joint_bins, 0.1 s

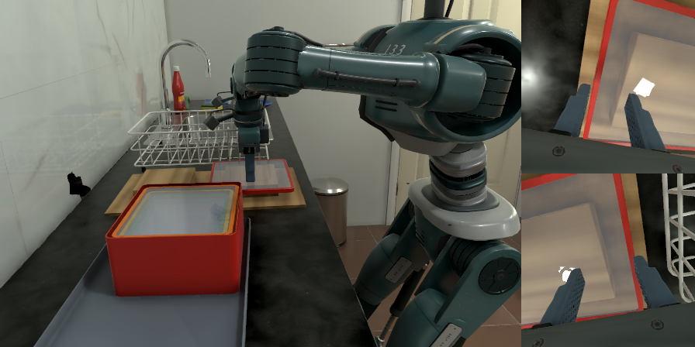R joints 87 64 -90 116 -90 85 52, 402 -261 83, 0 6 -100, 0 -100 -6, 56. L joints 99 6 -104 94 -81 70 85, 401 -69 83, 0 -11 -99, 0 -99 11, 40. Torso joints 396. Base. Camera 396 885 415, -2 -94 -33, -100 3 -3

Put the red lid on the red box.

124 127 126 127 124 124 127 166 125 127 125 127 125 125 129 93 128 128 128 128
